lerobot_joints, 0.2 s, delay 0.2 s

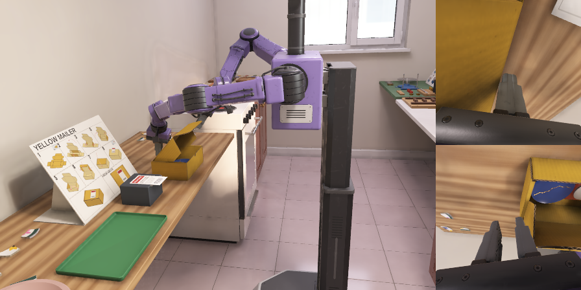R joints 126 41 44 132 -102 -72 107, 477 -163 1011, 56 -7 -83, -15 97 -18, 25. L joints 85 12 75 62 -69 -61 -23, 626 -19 920, 21 -30 -93, 98 4 21, 0. Torso joints 825. Base. Camera 33 1479 1439, 20 -93 -30, -98 -20 -5
{"right_j1.pos": 125.7, "right_j2.pos": 40.9, "right_j3.pos": 43.7, "right_j4.pos": 131.6, "right_j5.pos": -102.0, "right_j6.pos": -71.8, "right_j7.pos": 106.7, "right_grip.pos": 26, "left_j1.pos": 85.0, "left_j2.pos": 11.5, "left_j3.pos": 75.0, "left_j4.pos": 62.4, "left_j5.pos": -68.6, "left_j6.pos": -60.7, "left_j7.pos": -23.3, "left_grip.pos": 0, "t1.pos": 825.2, "forward.pos": 0.0, "left.pos": 0.0, "turn_left.pos": 0.0}

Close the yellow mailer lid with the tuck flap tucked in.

{"right_j1.pos": 131.1, "right_j2.pos": 36.5, "right_j3.pos": 49.8, "right_j4.pos": 128.0, "right_j5.pos": -81.2, "right_j6.pos": -74.1, "right_j7.pos": 77.7, "right_grip.pos": 36, "left_j1.pos": 84.9, "left_j2.pos": 11.8, "left_j3.pos": 74.9, "left_j4.pos": 62.8, "left_j5.pos": -69.0, "left_j6.pos": -60.3, "left_j7.pos": -23.3, "left_grip.pos": 0, "t1.pos": 824.9, "forward.pos": 0.0, "left.pos": 0.0, "turn_left.pos": 0.0}
